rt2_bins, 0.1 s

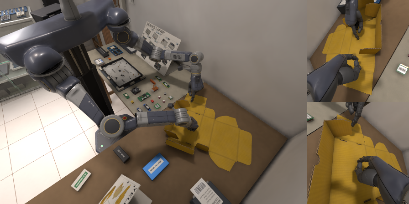R 593 60 24, -7 -13 -99, 45 88 -14, 0, tips 33 78 94, 29 110 122, 5 40 64, -10 37 59, -22 37 55. L 524 305 77, -16 16 -97, -66 72 23, 0, tips 33 -78 94, 29 -110 121, 5 -41 64, -10 -37 59, -22 -38 54. Base. Camera 648 -389 805, -32 53 -78, 87 50 -2

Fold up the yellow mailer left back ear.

0 128 127 124 128 128 128 255 128 128 128 128 128 128 128 128 128 128 128 128 128 128 128 143 134 125 121 121 137 255 128 128 128 128 128 128 128 128 128 128 128 128 128 128 128 128 128 128
